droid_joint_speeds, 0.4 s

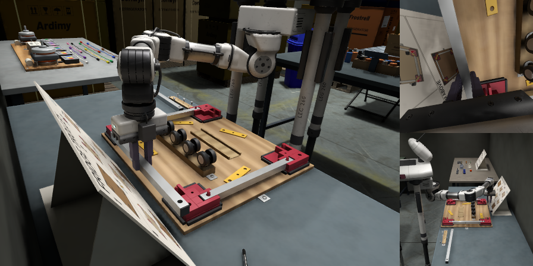R joints 44 97 -88 91 -83 92 -28, 793 18 70, 0 0 -100, -97 26 0, 19. Torso joints 558. Base. Camera 1132 445 420, -71 -55 -45, -63 78 5

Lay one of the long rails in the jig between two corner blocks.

[0.22, 0.01, 0.03, 0.22, 0.02, 0.00, 0.01, 1.00, 0.000, 0.000, 0.000, 0.000]
